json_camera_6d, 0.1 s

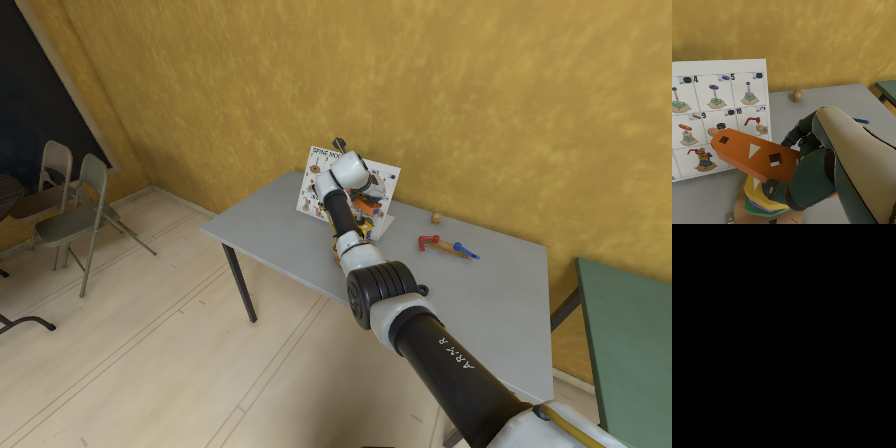R 82 -87 826, -21 41 89, 90 -27 34, 25, tips 15 19 124, 16 73 125, 6 45 62, -10 43 56, -22 42 51. Base. Camera 721, 0 -78 -63
{"arm": {"position": [0.082, -0.087, 0.826], "rotation": [-0.376, -0.872, 0.314, 0.902, -0.267, 0.338], "gripper": 0.025, "thumb": [0.015, 0.019, 0.124], "index": [0.016, 0.073, 0.125], "middle": [0.006, 0.045, 0.062], "ring": [-0.010, 0.043, 0.056], "little": [-0.022, 0.042, 0.051]}, "base": [0.000, 0.000, 0.000]}

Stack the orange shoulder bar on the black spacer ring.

{"arm": {"position": [0.083, -0.082, 0.828], "rotation": [-0.376, -0.874, 0.308, 0.902, -0.269, 0.336], "gripper": 0.010, "thumb": [0.017, 0.036, 0.121], "index": [0.016, 0.057, 0.122], "middle": [0.006, 0.045, 0.062], "ring": [-0.010, 0.044, 0.056], "little": [-0.021, 0.042, 0.051]}, "base": [0.000, 0.000, 0.000]}
